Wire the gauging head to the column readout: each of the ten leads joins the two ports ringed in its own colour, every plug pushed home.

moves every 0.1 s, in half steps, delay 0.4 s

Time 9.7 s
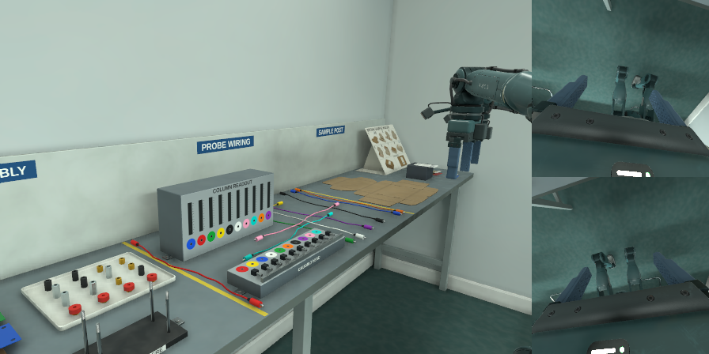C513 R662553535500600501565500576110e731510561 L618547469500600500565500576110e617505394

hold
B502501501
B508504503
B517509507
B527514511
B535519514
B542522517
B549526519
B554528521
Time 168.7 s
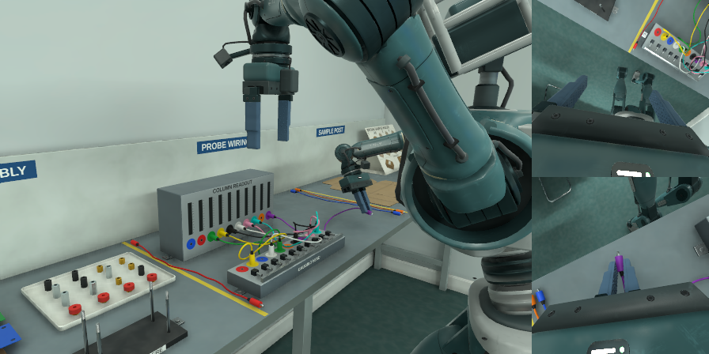C513 R588591549529588462420501440012e644529549 L503522411500600500544500590110e522480339

R398472422549502534500e433460514
R400474422546502533500
R400472423546502533500
R398470424547502535500
R398470424547500535500
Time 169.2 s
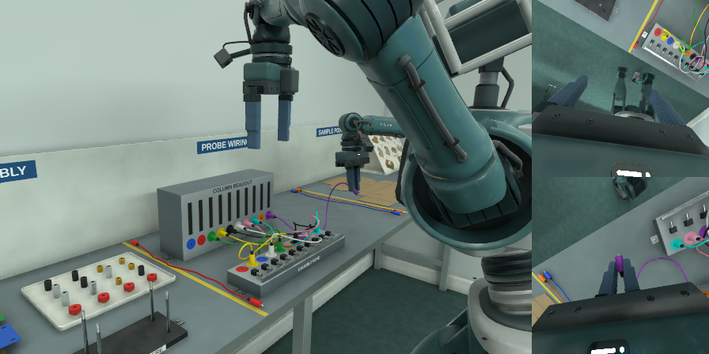C513 R568574535504600500419504442012e637524550 L503522411500600500544500590110e522480339

R400478423549500534500e328442454
R405494426549502536500e321454430
R430540449544502534500
R460584474535500528500
R483600492524500520500
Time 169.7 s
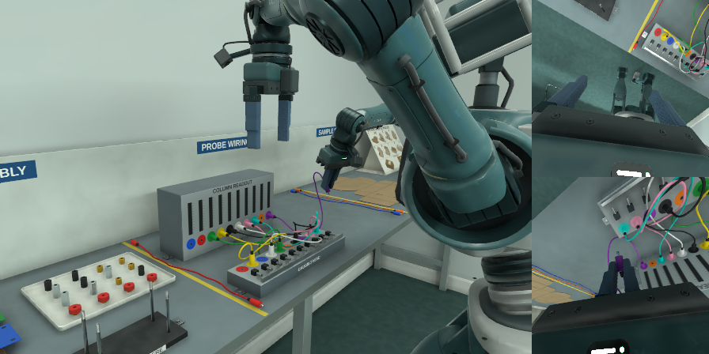C513 R542566515475587542417503444012e600509547 L503522411500600500544500590110e522480339

R496590499516500512500e442558470
R501574502510500506500e464546481
R501558502505500503500e478536489
R502534501
R500512500
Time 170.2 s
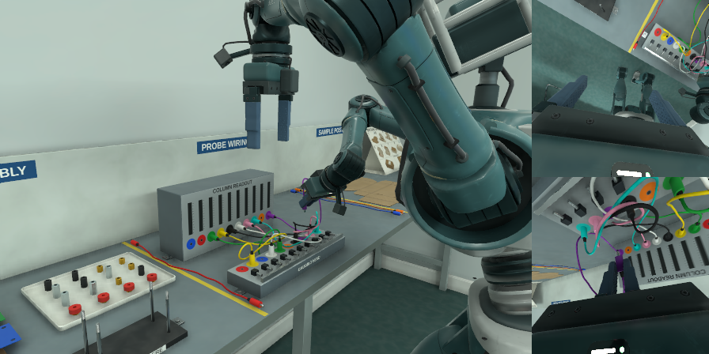C513 R528581506457561567416500446012e571517533 L503522411500600500544500590110e522480339

hold
R500500500
hold
hold
hold
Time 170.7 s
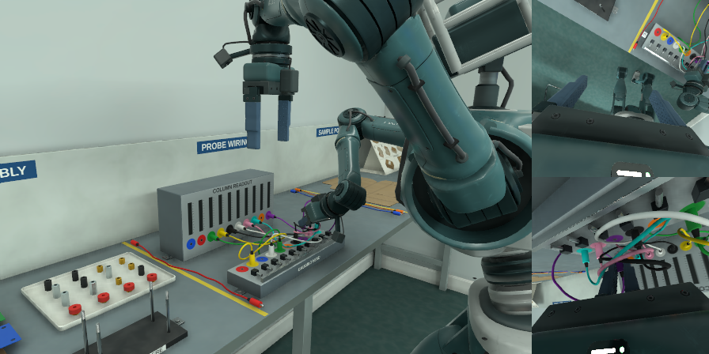C513 R528592506456558569416500446012e567522531 L503522411500600500544500590110e522480339

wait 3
R505514509
R507526517501500502500
R506528513
R501522502
R499512488
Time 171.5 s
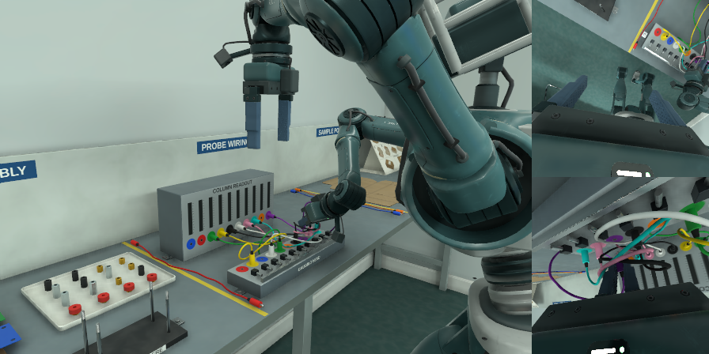C513 R528592506456558569416500446012e568523531 L503522411500600500544500590110e522480339

R501504479
R500500471
R500500471
R499500482
R500498494
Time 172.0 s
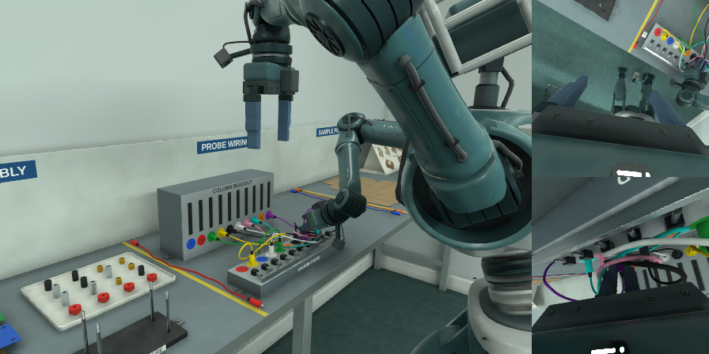C513 R529597507455557569416500446012e567526531 L503522411500600500544500590110e522480339

R501490510
R499482521
R496474524e518470514
R493472521
R495480512
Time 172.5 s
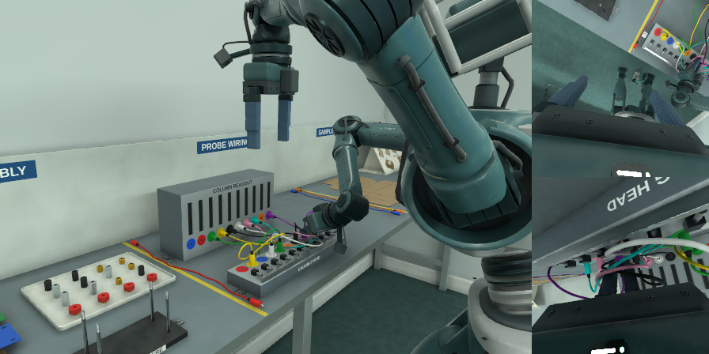C513 R529597502455557569416500446012e565527529 L503522411500600500544500590110e522480339

hold
hold
hold
hold
hold
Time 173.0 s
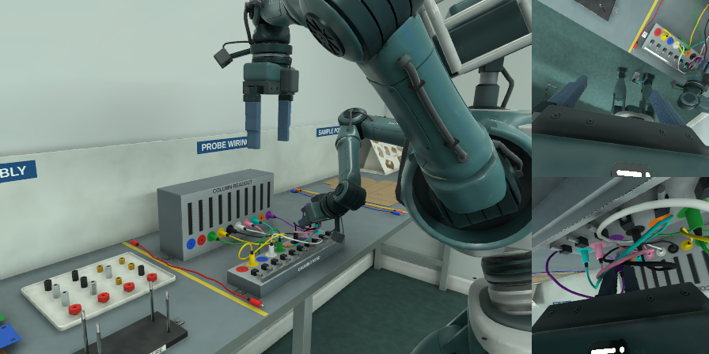C513 R528591507455557569416500446012e568522532 L503522411500600500544500590110e522480339

hold
R507514496
R514526492
R514528492
R509522494
R500512485
R498504476
R494498471
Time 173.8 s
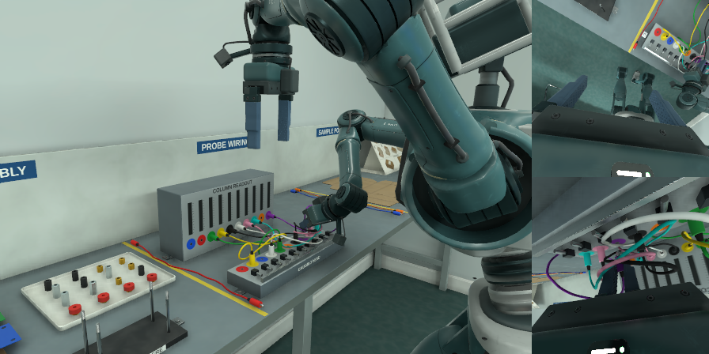C513 R530595506455557569416500446012e567525531 L503522411500600500544500590110e522480339

R493498473
R495500483
R498498494
R500490515
R498482532
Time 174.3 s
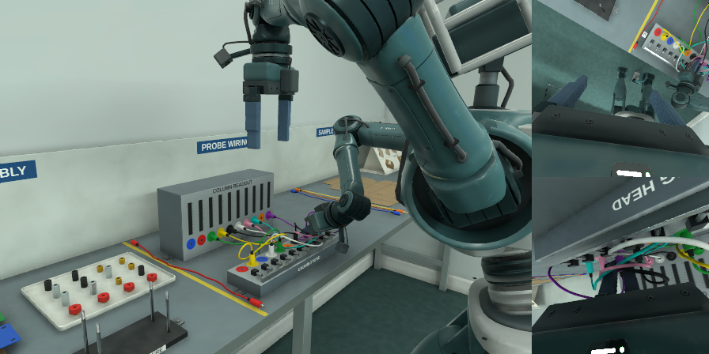C513 R530597501455557569416500446012e563528527 L503522411500600500544500590110e522480339

R495476536e528468526
R492474531e524466520
R495482518
R498494507
hold
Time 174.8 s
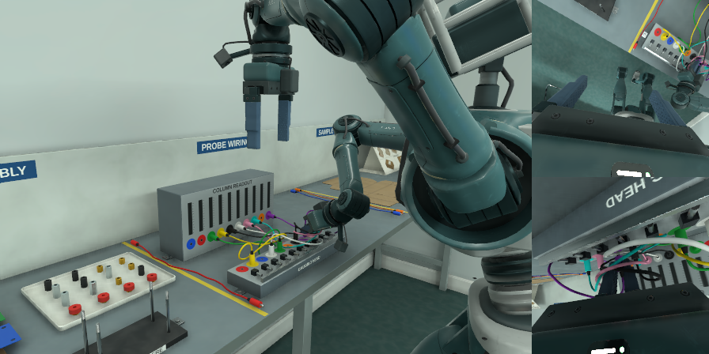C513 R529594503455557569416500446012e566525530 L503522411500600500544500590110e522480339

hold
hold
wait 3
R498504499502500501500
R497510497
R498516499
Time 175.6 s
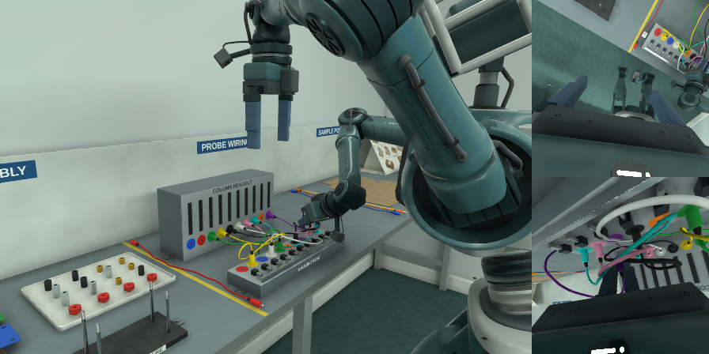C513 R528591506455557569416500446012e568522532 L503522411500600500544500590110e522480339

R500520500
R500522500
R500520500
hold
hold
hold
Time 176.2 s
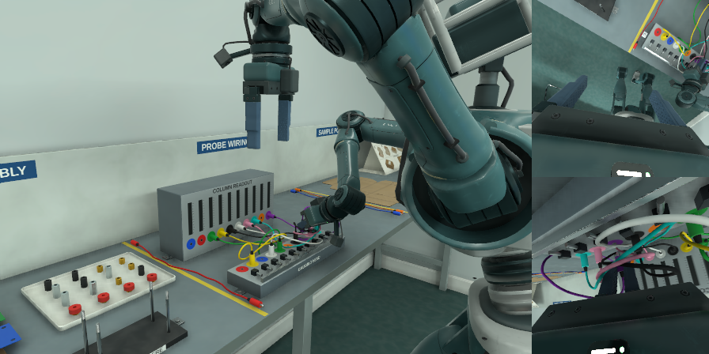C513 R528595506455556569416500446012e566525530 L503522411500600500544500590110e522480339

R502502501
R503502503
hold
hold
hold
R500510500
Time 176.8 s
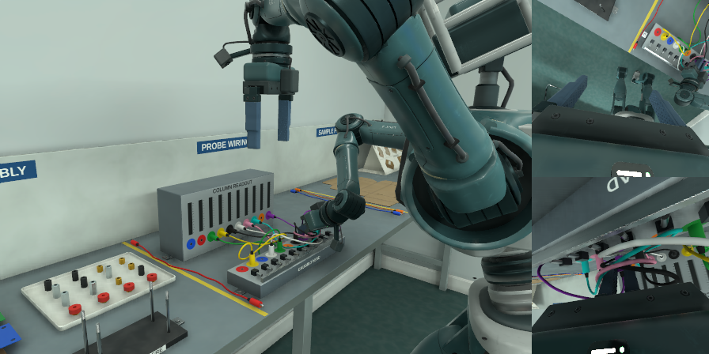C513 R528597506455556569416500446012e566526530 L503522411500600500544500590110e522480339

R500518500
R500516500
hold
hold
hold
hold
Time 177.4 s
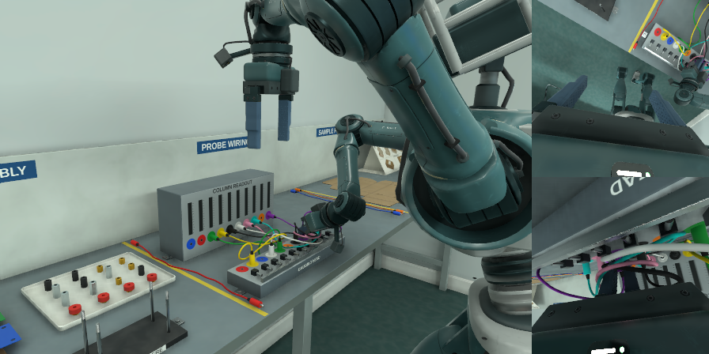C513 R528599506455556570416500446012e566528530 L504522411500600500544500590110e522480339

hold
R498514501
R498520501
R498524501
R498522501
R498522501
hold
R499522502
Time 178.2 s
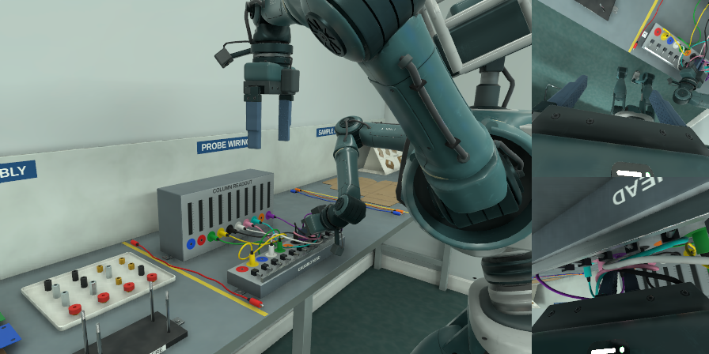C513 R528600506455555570416500446012e565529530 L504522411500600500544500590110e522480339

hold
R499520502
R500512500
R500502500495498495515
R500500500
Re499488498
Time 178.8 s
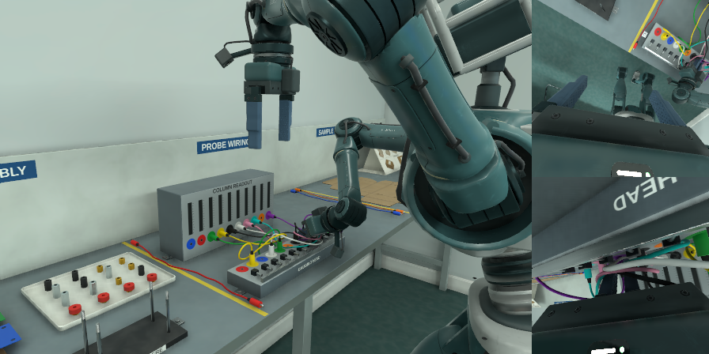C513 R529600506454554571416500446012e565530529 L504522410500600500544500590110e521480339

hold
R503496495
R512478482
R519452472500500500494
R510426485
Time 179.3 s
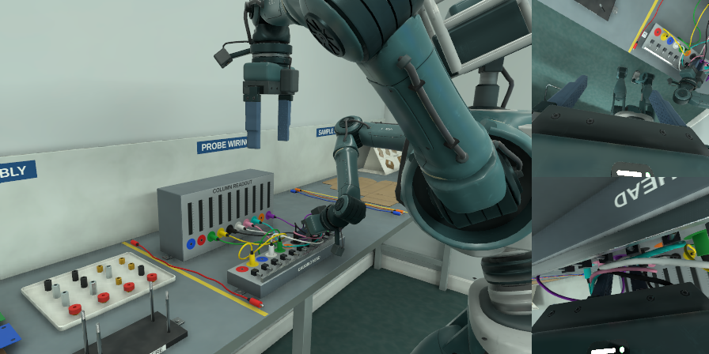C513 R528600506455556569416500445027e565528530 L503522411500600500544500590110e522480339

R495410512
R478398539
R472396557e573422538
R483402573495500495500
R504420584489500491500
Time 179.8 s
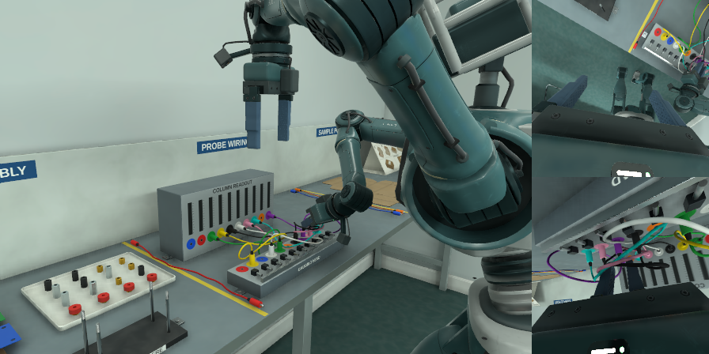C513 R530586504455556569416500445021e568520531 L503522411500600500544500590110e522480339

R540462593483498482500
R567502596477496475500
R585526593474496472500e665540542
R589532592474496472500e660548523
R591532589474496472500
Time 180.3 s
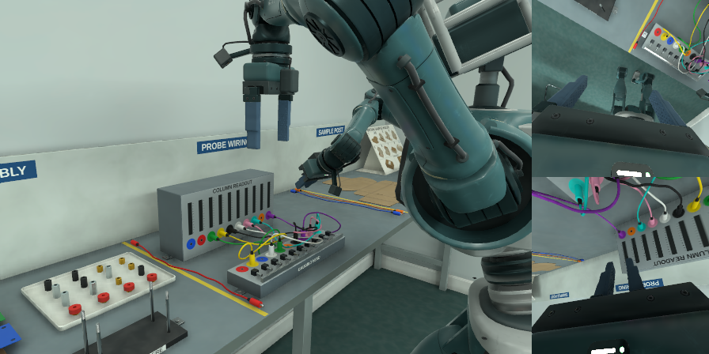C513 R530564523459564565416502445021e596507545 L503522411500600500544500590110e521480339

R591532589474496472500
R591532589474496472500
R591532591472494472500
R591532591472494472500
R591530589474494472500
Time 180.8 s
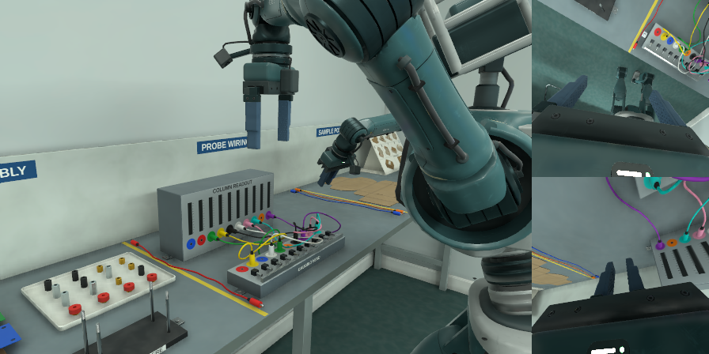C513 R553572547477586545420509441021e636521550 L503522411500600500544500590110e522480339

R593530589474494472500
R591528589472494472500
R591528589472494474500
R591528589472494474500
R593528591472494474500
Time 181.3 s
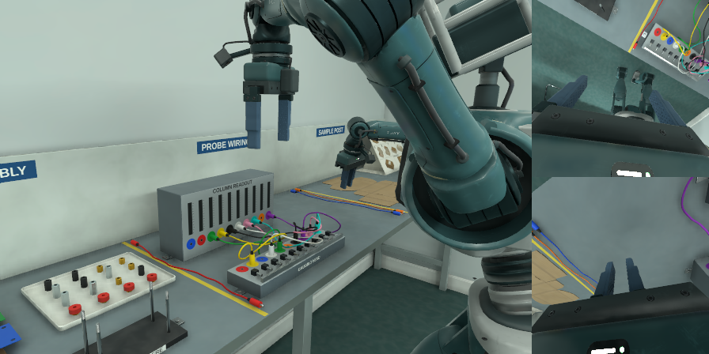C513 R578581571498598520426512434021e652532546 L503522411500600500544500590110e522480339

R591526589472494474500
R586526580472494474500
R583526569472494474500
R583532531470494475500
R585542479468494475500
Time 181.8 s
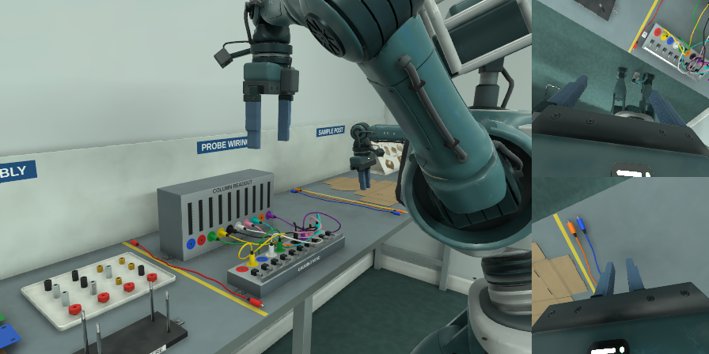C513 R602588594520598493431509428021e647530548 L503522411500600500544500590110e522480339

R578546446471494477500
R556536439479494483500
R529522455487496491500
R511508478495500495500
R503502495
